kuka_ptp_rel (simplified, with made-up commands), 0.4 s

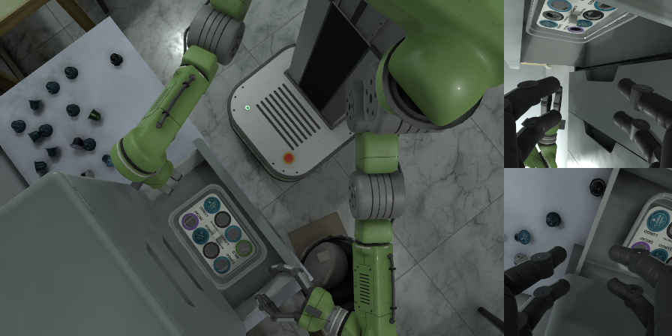R joints -25 -7 68 58 57 -149 -25, 497 -14 206, 11 -1 -99, -33 94 -4, 38, tips 18 -27 146, 18 27 147, -18 27 147, -18 -27 147. L joints 53 -8 73 20 125 -149 -135, 450 344 196, 41 -84 -36, 90 44 0, 54, tips 19 35 147, 18 -34 147, -18 -35 147, -18 35 147. Torso joints 727. Base. Camera 371 178 1230, -5 -6 -100, -78 63 0

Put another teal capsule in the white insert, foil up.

R: PTP_REL {A1 8.57, A2 -4.26, A3 4.00, A4 1.07, A5 0.97, A6 -0.34, A7 1.53}
R: GRIP(38.5)
L: PTP_REL {A1 -0.01, A2 0.18, A3 -0.16, A4 -0.06, A5 -0.05, A6 0.05, A7 -0.05}
L: GRIP(53.9)
